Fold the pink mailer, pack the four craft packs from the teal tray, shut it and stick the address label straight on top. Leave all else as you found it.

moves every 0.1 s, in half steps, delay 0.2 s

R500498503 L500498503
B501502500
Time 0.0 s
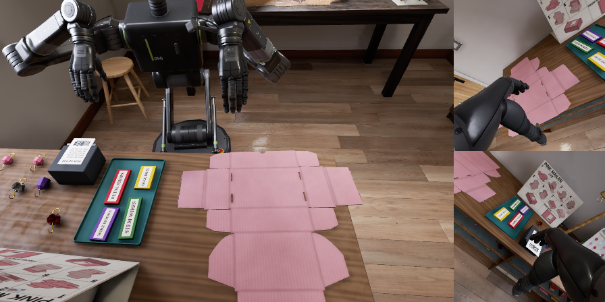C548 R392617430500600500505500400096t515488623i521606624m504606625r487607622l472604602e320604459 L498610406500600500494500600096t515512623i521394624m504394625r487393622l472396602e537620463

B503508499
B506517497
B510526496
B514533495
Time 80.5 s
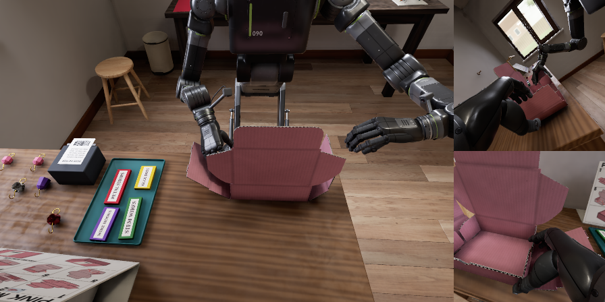C548 R501653382555582484489488401096t515490624i522600626m502606625r488598621l472597606e454653480 L586631373447585503585553495048t515484624i521422626m504421625r488422622l473420609e640617440

L459524503500498503500t500501500i500499500
R499502501 L438494504500498506500t500498500i500502500e486512500
L424484504500500506500t500502500i500499500m500502500e482510495
L419492506500500506500e475516494
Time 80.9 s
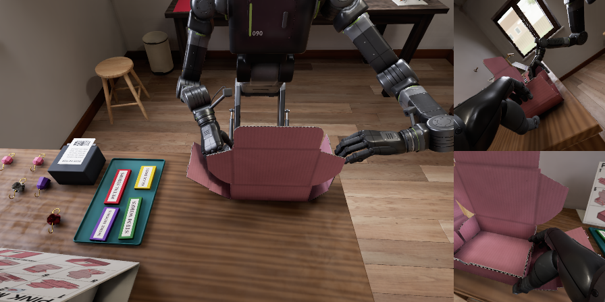C548 R501654382555582483489488401096t515490624i522600626m502606625r488598621l472597606e454653480 L581641373446584503584554496040t515479624i521426625m504423625r488424622l472423609e637622442

L419504506i500499500e470520492
L425514506500500503500e469520494
L441538504e470522498
L458554502500500497500
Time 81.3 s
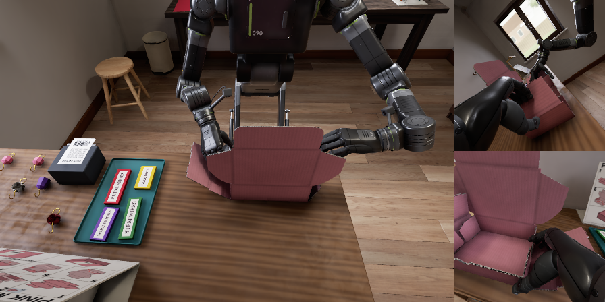C548 R501654382555582483489487401096t515490624i522600626m502606625r488598621l472597606e454653481 L564639373443582503582557496041t515481624i521426625m504425625r488424622l472423609e632625440

L475546500499500484500
L485524495498500472500
L487516496497500462500
L487516498498498460500m499499501
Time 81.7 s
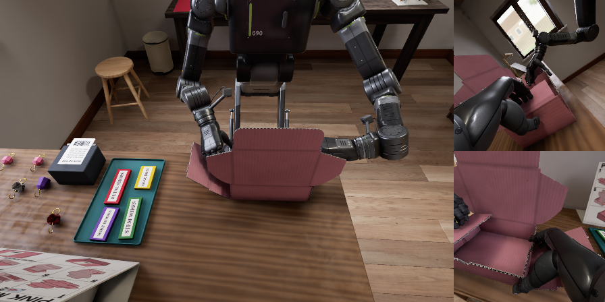C548 R501654382555582483489487401096t515490624i522601626m502606625r488598621l472597606e454653481 L555648374446584503584554496041t515481624i521425625m504426624r488424622l472423609e627628439

L489514500498498460500
L489512500498500460500
L490514501498500460500i500499500
L490516501498500460500i500500501r500501500l500501500
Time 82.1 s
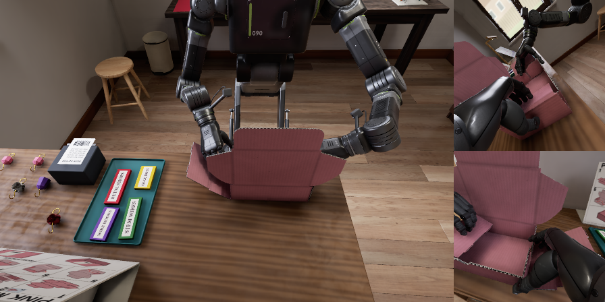C548 R501654382555582483489487401096t515490624i522601626m503606625r488598621l472597606e454653481 L553652373471596501596529496042t515481624i521425625m504424625r488424622l472423609e626623434

L493516501498500460500r500502500l500502500
L496514501498500466500t500495500i500503500m501502500r500505500l500505500
L499508501499500479500t500494500i500504499
Lt500495500m500502500r500504500l500504500
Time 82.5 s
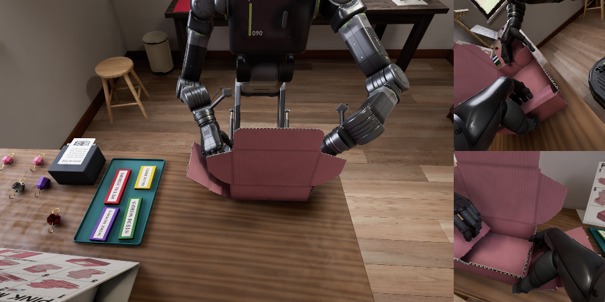C548 R501654382555582483489487401096t515490624i523601626m503606625r488598621l472597606e454653481 L552655373496600500600504495043t515481624i521424626m503424625r488425622l472423609e623618429

Lt500498500m500502500r500503500
Lt500499500
Li500501500m500501500r500501500l500501500
L500502500499500499500t500495499i500503499
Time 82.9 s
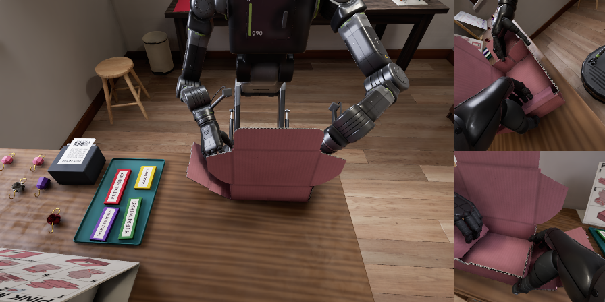C548 R501654382555582483489487401096t515490624i523601626m503606625r488598621l472597606e454653481 L553656373509600500600491495037t515478624i521427625m504426625r488430622l472429609e621617427

L500506500t501494499m500502499
L501510499t501488498i500506499m500503499r500502499
L501512499t501487497m500503499
L501514499500500497500t501486497i500506500m500504500r500502500l500501500
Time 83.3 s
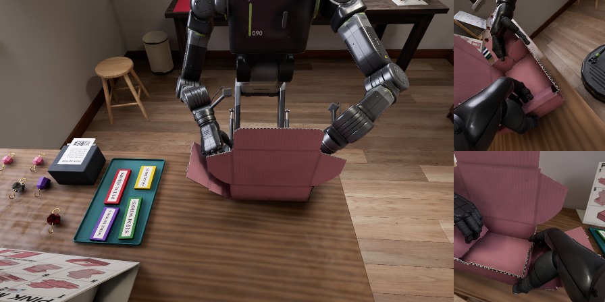C548 R501654382555582483489487401096t515490624i523601626m503606625r488598621l472597606e454653481 L553657373509600499599491495035t515478624i521428625m504427625r488430622l472429609e621617427

L500514497t501485497i499506500m500504500l500502500
L499510499t501486497i499506499r500501500l500503500
L501506501t501486496i500507498m500504499r500502500l500503500
L504504501t501485496i500507498m500504499l500503500
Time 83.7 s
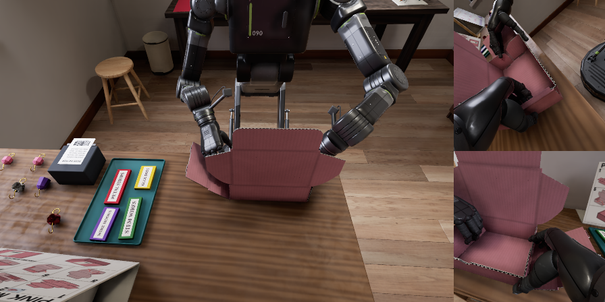C548 R501654382555582483489487401096t515490624i523601626m502606625r488598621l472597606e454653481 L554660372511599499599489496022t516470623i521434625m504432625r488433621l472431609e620617427

L504502501t501485496i500507499m500504499r500502500l500503500
L504500501501500507500t501486496i500507499r500502499
L504500501501500518500t501486495i500508498m500503499r500502499l501503500
L506502500501500527500t501486495i500509497m500504499
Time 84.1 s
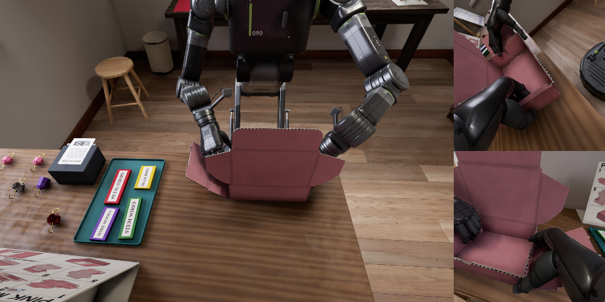C548 R501654382555582483489487401096t515490624i523601626m502606625r488598621l472597606e454653481 L555660372510599499599490496012t516464622i521438624m504437623r488435621l472435609e621618428

L508502500501500530500t501486495i499508497l500503500
L508504500501500530500t501486495i499510497m500504500
L511504500501500530500t501486494i499511496r500501500
L510504499502500523500t501485494i500514495m500506498l501502499
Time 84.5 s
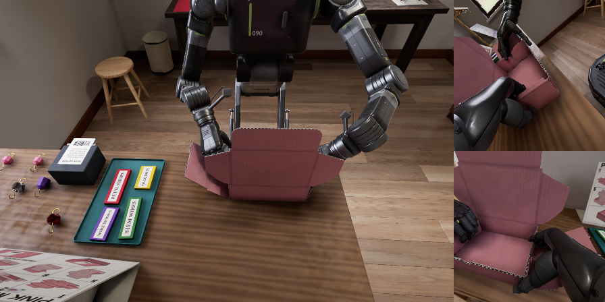C548 R500654382555582483489487401096t515490623i523601626m502606625r488598621l472597606e453653481 L556660372492600500600508496005t516459621i521440624m504439623r488436620l472438609e624621431

Li500515495m500508497l501503499
L503508500500500503500r500501500
L503516500m501508497
L503524500r500501500
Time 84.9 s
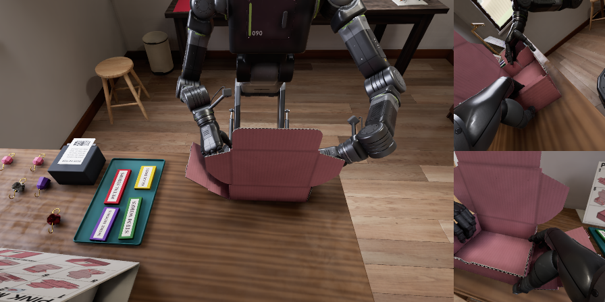C548 R500654382555582483489487401096t515491624i523601626m502606625r488598621l472597606e454653481 L557661372480598501598520495004t516458620i522440625m504439624r488437620l472437609e625624434

L503532500
L504534501t502483493i499513495m500506498r500501500l500502500
Rt500498500i499504499m502499501r499508500l500507496 L504532501
hold
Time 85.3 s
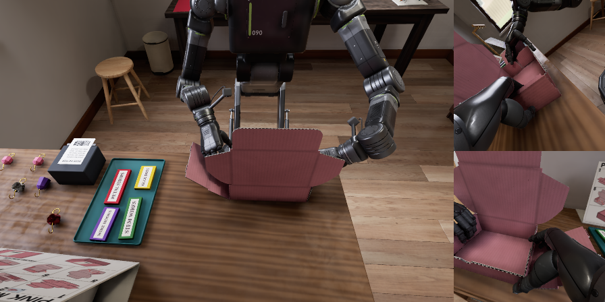C548 R501654382555582483489488401096t515491624i522601626m502607625r488598621l472597606e454653481 L557662372479598500598521495003t516458620i522440625m504439624r488437621l473437609e625624434

Ri499504499
Rr500502500
hold
L503530503
L503534503
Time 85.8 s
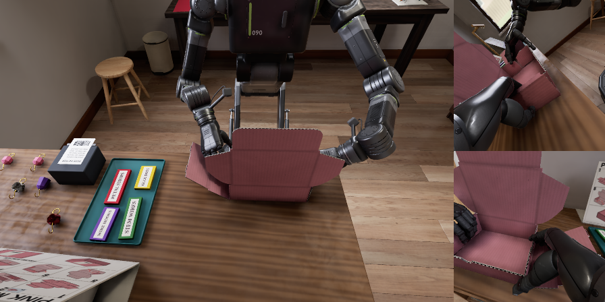C548 R501654383555582483489488401096t515489623i523602625m502607625r487607621l473601604e454653481 L557662372479598500598521494003t516457620i522440625m504439624r488437621l472436609e625624435

L503538503
L501540501e499506504
L503538503
hold
hold
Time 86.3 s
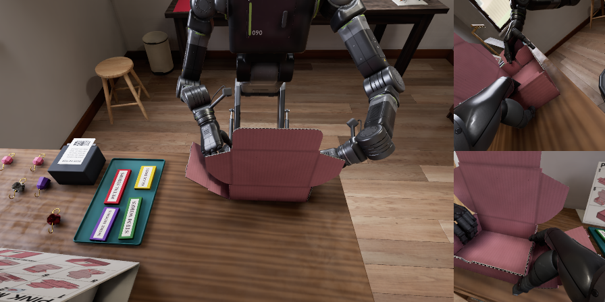C548 R501654383555582483488487401096t515489623i523602625m502607625r487607621l473601604e454653481 L557663372479598499598521494003t516458620i522440625m504439624r488438621l472436609e625624435

L503538503
L503542503
L503544503
L503544503
Rt500499500i498504499 L503546503
L503548503
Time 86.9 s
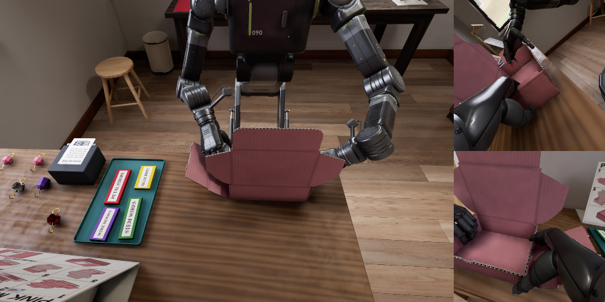C548 R501653383555582483488487401096t515489623i523602625m502607625r487607621l473601604e454653480 L557663372479598498598521494003t516458620i522440625m504439624r488438621l472436609e625624435

Ri497504499m503497501
Ri497504498
R501502496500500500500i497504498 L501502496500500500500
Ri496504498m504496501
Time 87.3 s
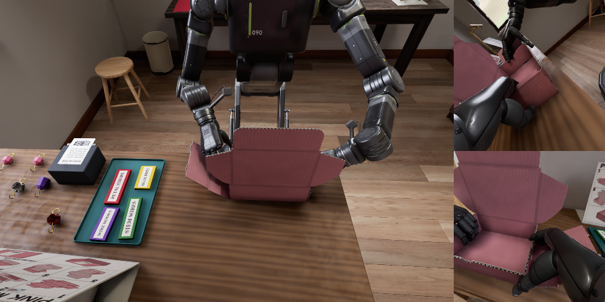C548 R501653383555582483488487401096t515488623i523603625m502608625r487607621l473601604e454653480 L557664371479598498598520493003t516458621i522440624m504440624r488438621l471436609e625624434

Ri496505498m504496501
Ri496506498m504495501 Lr500502500
R500498503m505495501
Ri496505498m505493501
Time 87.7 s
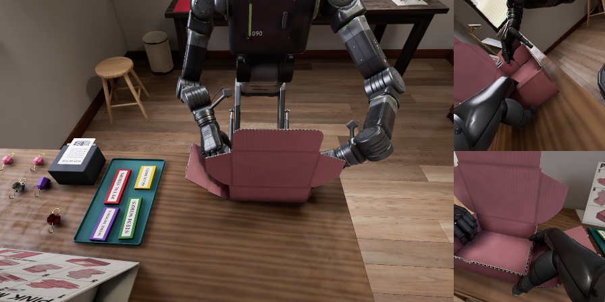C548 R501654382554582483488487402096t515488623i522603625m502608625r487607621l473601604e454653481 L557664371480598497598519492004t517459621i522440625m504440624r488438621l472437609e625624434

R500500500 L500520503506496503500
R501502499503498500500i495505498m506492501 L503542506510492504500
R501504499m506491501 L503548506
Rm506489501 L503548506508496500500
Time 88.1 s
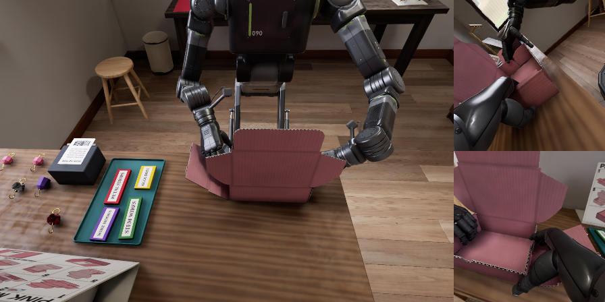C548 R500654382554582483488487402096t515488623i522605624m502609625r487607621l473602604e454653481 L557664371479598498598520493004t517459621i522440625m504440624r488439621l472437609e625624434

hold
Ri494502499m506488502
Rm506488502
Rm507487502 Lt501486495i499508497m500503499r500501500l501502500
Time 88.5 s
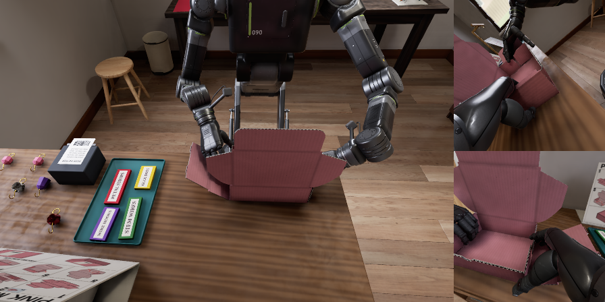C548 R500654382554582483489487401096t515488623i522607624m503609624r487607621l473602604e454653480 L556665371479598498598521494004t516459621i522441624m504441624r488439621l471436609e624625435

Ri493502499 L500534506t500496499i500502500m500501500l500501500
Rm507487502 L497522506t500501500i500499500m500499500r500499500l500499500
Rm507487502 L494512506t500501500i500498500m500498500r500498500l500498500
Rm507487502 L493500504t501501500i500497500m500497500r500497500l500498500
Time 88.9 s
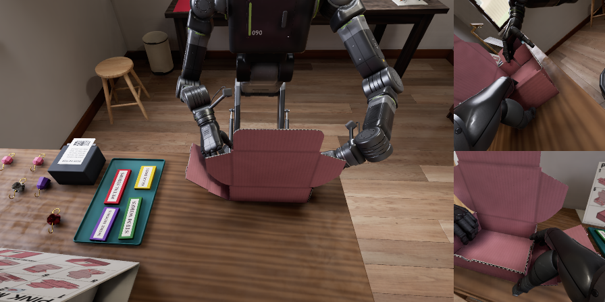C548 R500654382554582483489487401096t515488623i522606624m503608624r487607621l473602604e454653480 L556665371479598498598521494005t516460621i522441624m504441624r488440621l471436610e624625434

L490488504t501501500i500497500m500497500r500497500l500498500
Ri492504498m508488502 L489480503t501506501i500493501m500494501r500493500l500494500
Lt500510502i500493501m500493501r500493501l501493500
Ri492505497 L496492501t500511502i500494501m500494501r500494501
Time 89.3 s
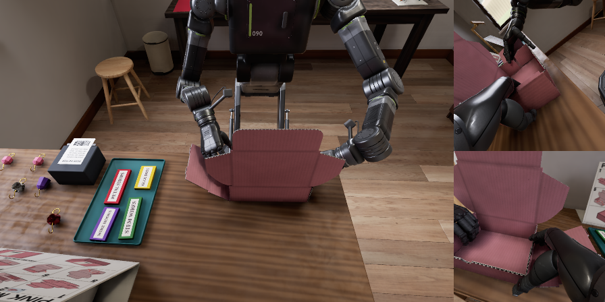C548 R500654382554583483489488401096t515488623i522604625m503606625r487607621l473602603e454653480 L555663372479598501598521496014t516466622i522438624m504437624r488436621l471433610e624625434

Lt500510501l501498500
Ri491506497 Lt499506501i499498500
Ri491507497 Lt499500500m500499500
Rt501500500m508488501
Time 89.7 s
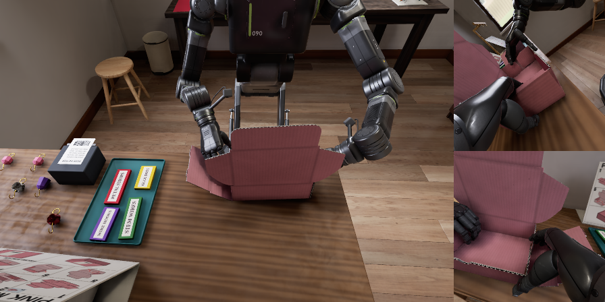C548 R500654382554583483489488401096t515488623i522603625m503606626r487607621l473602603e454653480 L554662372478598502598522497032t516477624i522431625m504431625r488430622l472427610e624624434

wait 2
Ri490507496
hold
Rt499500500 L503500500
Rm508489501
Ri489508495 Li500501500
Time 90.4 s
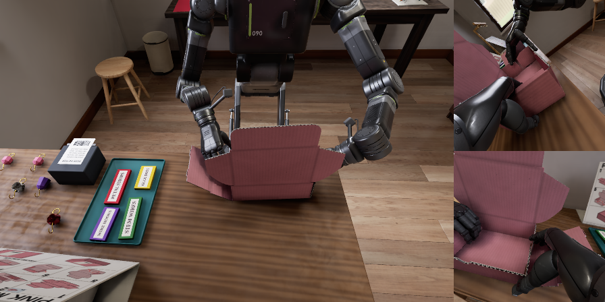C548 R501654382554583483489488401096t516488623i522604625m504606625r487607621l473602603e454653480 L554662372478598502598522497034t515478624i521429625m504429625r488429622l472426610e624624434

hold
Ri490506497m508490501r500499500l500499501
R500500500i497499500m503493500r500495500l500498501 Li500502500
R500500497i498497500m501495500 Li500501500r500501500l501500500
Ri499497500 Lr500504500l501505500
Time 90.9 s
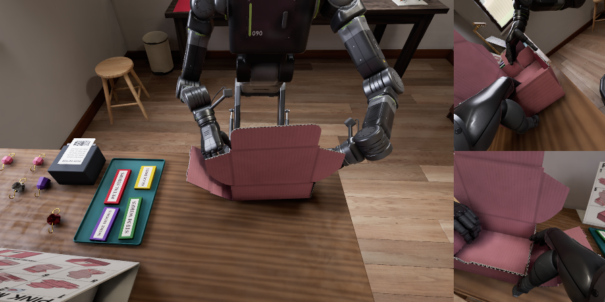C548 R501654382554583484489488401096t515487623i522604625m503606625r487607621l472602603e454653480 L555662372478598502598522497034t515477624i521429625m504429625r488429622l472426610e624624434

R499500496t501512504i498494502m501498501r500496500l500498501 L500498503500498500500t501493499i500504499m500502500r500505500l500506500
Rt501524505i498490503m501495501 L503498503t501485497i500508498m500504499
Rt501528504i498487503m501494501 L503498503500498500500t502477493i500512497m500506498r500504499
R500500500t500517502i498491501m501495501 L503498503500498500500t502475491i500513496m500506498r500505498
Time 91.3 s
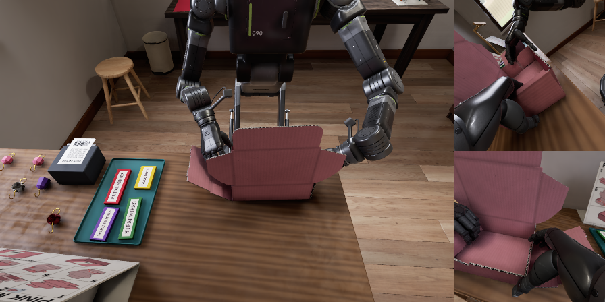C548 R501654381554582484489488401096t515489623i523600626m503604625r487601621l472600604e454653480 L555662372478598502598522497031t515476624i521430625m504430625r487432622l472431610e624625434

Ri499495499m500495500r500497500l500497501 L501496504500496500500t502483494i499511497r500504499
Rt500498500i500500498r500496500l500497502 Lt501485495i499510497m500505499l501504499
Rt500494500i500504499m500498500r500496500 L501496504m500505500l501505499
Rt500493499i500505499m500499500r500497500l500498501 L503496503499498501500t501483494i500509498m500505500r500502500
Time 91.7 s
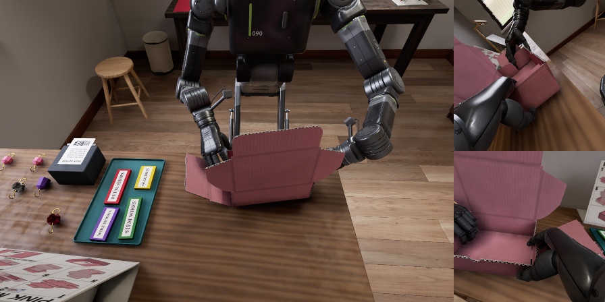C548 R501654381554582484489488401067t515512627i521587628m504600626r487598621l473598606e454653479 L555662372479598501598521499008t516462621i521441623m504437623r487438620l472432610e625625435

Rt500492499i500504499l500498501 L504496504i500511497
Rt500487497i500510498m500503499r500507500l500505498 L503498503500498503500t502483493i500513496m500504499
Ri500509499 L500498503t502482492i500514495m501505498r500502500
Rm500502500 Lt502481492
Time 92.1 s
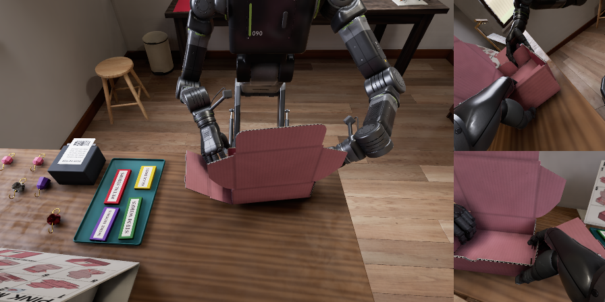C548 R501654381554582484489488401076t515504627i521591626m504598626r487593621l473595607e454653479 L556662372479598501598521500005t516460622i521441624m504441623r488440621l473437609e626625436

Ri500503500 L500498503l499501500
L500498503500500500500m500505498r500502500
Li498514495
hold
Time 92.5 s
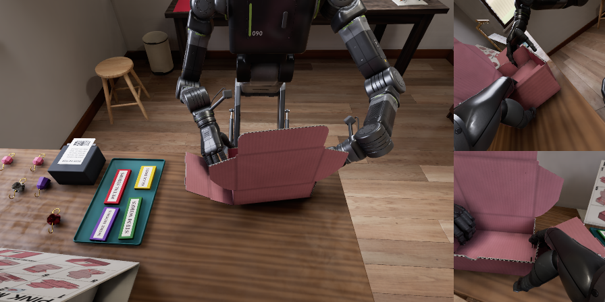C548 R501654381554582484489488401092t515493624i521600626m504601625r487601621l473599605e454653479 L556662372478598501598522501004t516460622i522441624m505442623r488441621l472437609e627625436

Ri501501500
L500500503499502499500t501480492i500515495m500506498r500502499l501501500
R499496501 L503502503496502499500
L503506503
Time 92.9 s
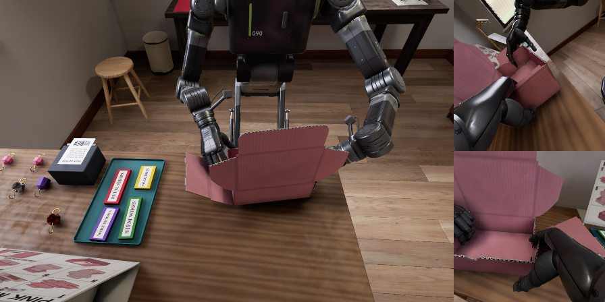C548 R501654381554582484489488401093t515493624i521601626m504601625r487601621l473599605e454653479 L556662373479598501598521501004t516461622i520441624m504442623r487442621l472438609e627625436

L506510503t501478491i499516494m500507497
Ri499499500 L504512501
L504510501
hold
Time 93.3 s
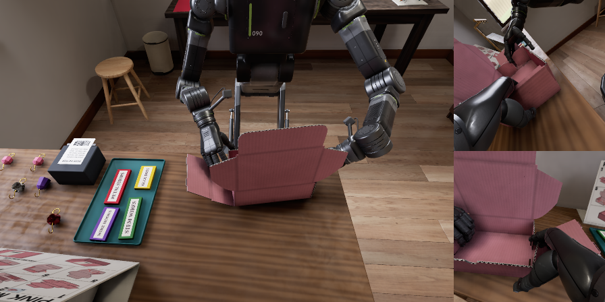C548 R501654381554582484489488401093t515493624i522601626m504601626r487601621l473599605e454653479 L557664373480598500598520500004t516461623i521442625m504443624r487443620l473439609e627626437

L501508501
hold
hold
Lt501479491m501508496
hold
R501498499
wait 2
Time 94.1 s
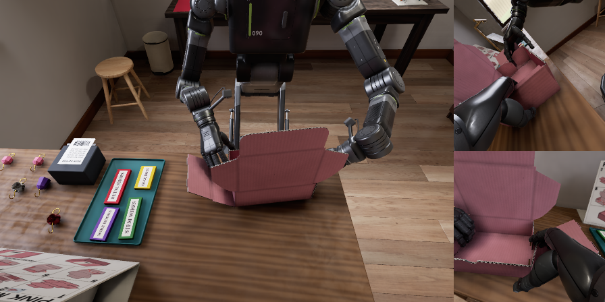C548 R501654381554582484489488401092t515493624i521600626m504601626r487601621l473599605e454653479 L557664373479598500598521500004t516460623i520441625m504443624r487443620l473439609e627626437

R500480500
R497462500 Lt500480491m501509495
R497452500
R499456501499498501500
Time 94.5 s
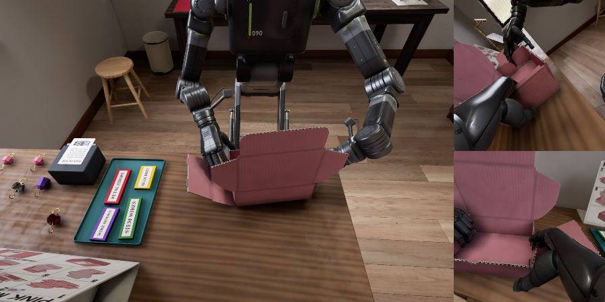C548 R501653381555582484489488401092t515493624i521600626m504601626r487601621l473599605e454653478 L557664373479598500598521500004t516460623i520441625m504443624r487443620l473439609e627626437

R506470506493480507500
R513484510486460514500
R517490514483450517500
R520490515483450517500
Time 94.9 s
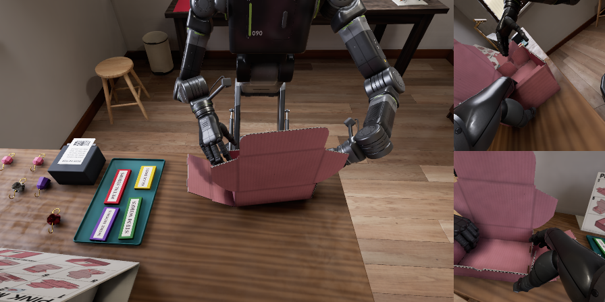C548 R501644381554583485495486401092t515493624i521600626m504601626r487601621l473599605e451651474 L557664373479598500598521500004t516460623i520441625m505443624r487443620l473439609e627626437

R520492515484450518500
R520492515483448519500
R520490515483448517500
R520492515483450517500 Lt499480492m500510495r501501500
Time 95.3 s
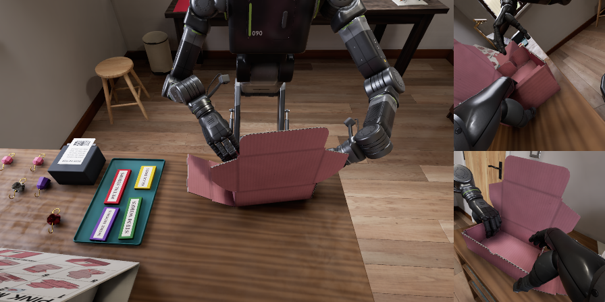C548 R504643384546588493533476409092t515493624i521600626m504601626r487601621l473599605e442645470 L557664373479598500598521500004t516460623i520442625m505443624r487443620l473439609e627626437

R520492515483450517500
R521492516484450518500
R519490517484450518500e504480463
R519492517484450518500
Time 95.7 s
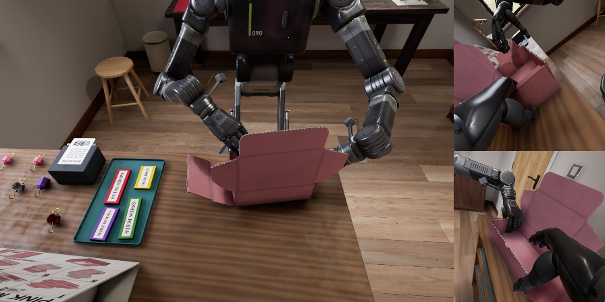C548 R508642388536593497567472431092t515493624i521600626m504601626r487601621l473599605e438639463 L557664373479598500598521500004t516460623i520442625m505443624r488443621l473439609e627626437

R522492517483448517500
R520492515486452517500
R513494510491470511500
R504496504496490504500
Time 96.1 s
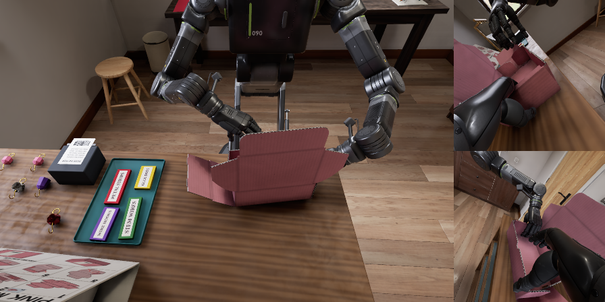C548 R511640391526597497588475460092t515493624i521600626m504601626r487601621l473599605e439635455 L557664373479598500598521500004t516460623i520442625m505443624r488443621l473439609e627626437

hold
hold
hold
Rt505503501i501503499m500501500 Lt498481492m500511494
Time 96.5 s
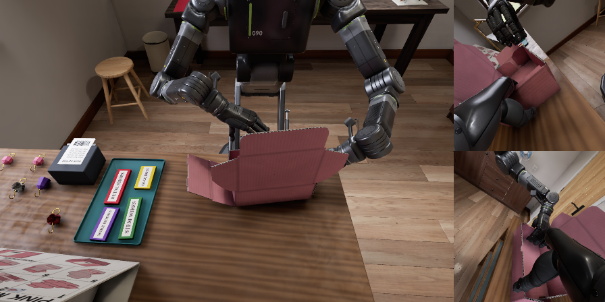C548 R513640392520598495595479478092t515493624i521600626m504601626r487601621l473599605e440633452 L557664373479598500598521500004t516460623i520441625m505443624r488443621l473439609e627626437

Rt531519501i502514495m500509499r500504500l499502499
Rt554549489i503525488m500520497r499512497l497504498
Rt551574469i504532480m500542484r497528489l493512492
Rt517583454i504527478m501538483r496534481l490517487
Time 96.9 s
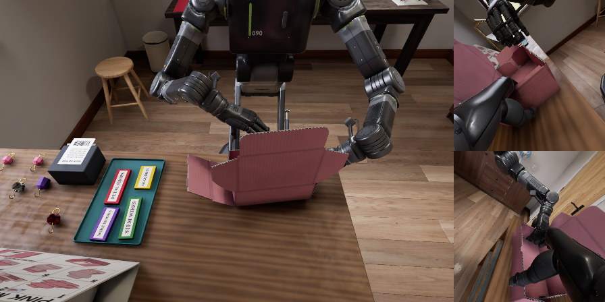C548 R513640392520598495595479477090t536504626i522610622m504606625r487604621l472600605e440633452 L557664373479598500598521500004t515460623i520442625m504443624r488443621l473439609e627626437

Rt486565460r496527482l491517485 L503508500500500500500
Rt483535477m500511490r498514488
Rt491512491i501504495m500504495r499506494
Rt493504499m500503496r500503497
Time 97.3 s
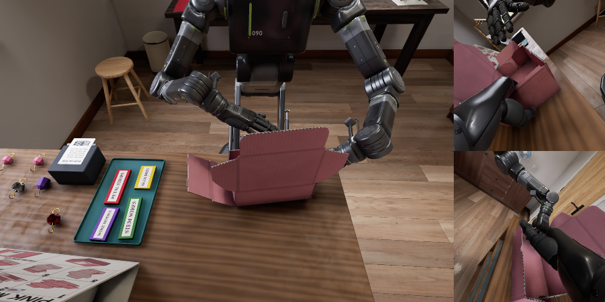C548 R513640392520598495595479477038t571590582i526638603m504648608r483638604l464614595e440633452 L557664373479598500598521500004t515460623i520441625m504443624r488443621l473439609e627626437

R517510503t496502500m500502498l499504496
R547526505t495501501
R569540506l500501498
R575544506
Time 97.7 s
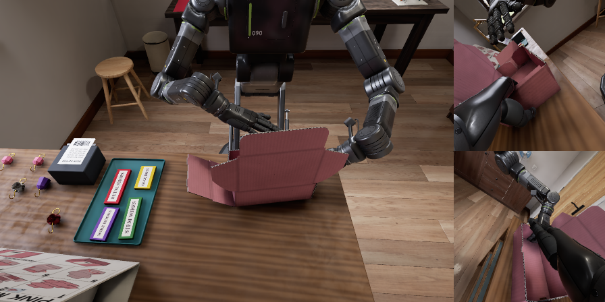C548 R516641393520598495595479477028t558603574i527640602m504654602r483645598l461620589e440633452 L557664373479598500598521500004t515460623i520442625m504443624r488443621l473439609e627626437

R572548506
R565552507l499504495 L501508501t498482493i500516494m501512493
R547550505
R518540502
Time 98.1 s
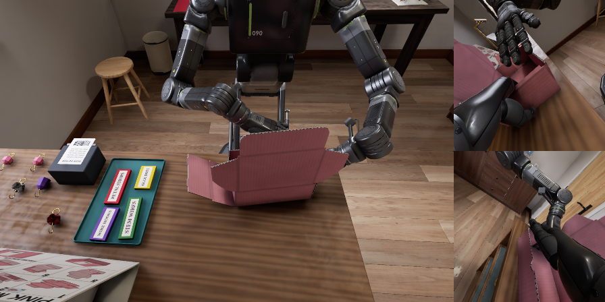C548 R531651394520598495595479477028t555604575i527640602m504654602r483645598l461618591e449638451 L557664373479598500598521500004t515460623i520441625m504443624r488443621l473439609e627626437

R500532500
R493530501
R493534501i500503497m500497502
R490540501i500502497m500497503
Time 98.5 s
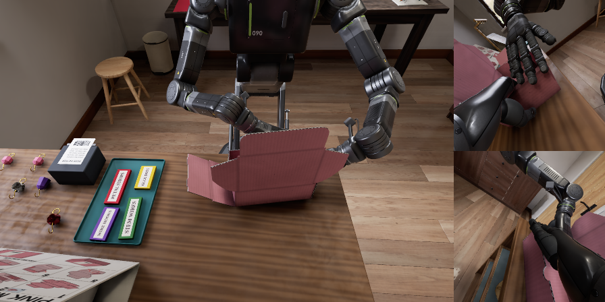C548 R535658394521598495595478478029t555604575i527641600m504654602r483647595l461620589e453641453 L557664373479598500598521500004t515461623i521442625m504443624r488443621l473439609e627626437

R490540501i500501498m500498501r499496505
Rm500498502r499495506
Rm500497503r499492510
R493526501i499497502m500495506r499490513
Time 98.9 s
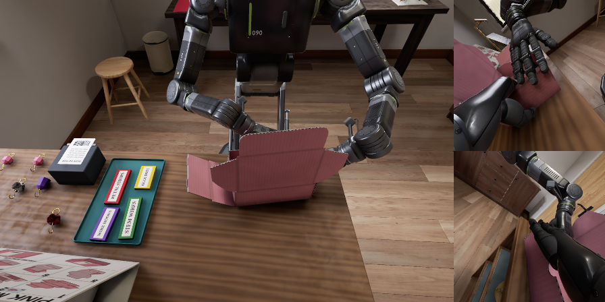C548 R535661394525597492594474478033t555604575i527647593m504656598r483651589l461620588e452643456 L557664373479598500598521500004t515461623i521442625m504443624r488443621l473439609e627626437

Ri499497502m500494507r499488514
Ri500497503m500494508r499488515
Ri500497503m500493508r499487515
Ri500497502m500494508r499486516 Lt498484494i499512496m501511494
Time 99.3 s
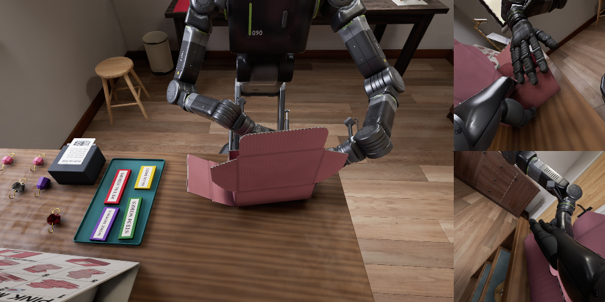C548 R535662394526596492594473479033t555604575i527647592m504656598r482651589l461620588e452643457 L557664373479598500598521500004t515461623i521442625m504443624r488443621l473439609e627626437

Ri500497502m500496506r499486516 Lt498488496i500509497m501508496
Ri500498501m500495506r499484517 Lt499491497i500508498m501507497r499500500
R490534501i500498501m500493509r500484518 Lt499493498i500507498m501506497
R490540501i500498500m500492509r500483518 Lt499495498i500506498m500505497l500499500
R489546503i500499500m501492509r500482519 L503510500t499496499m500504498
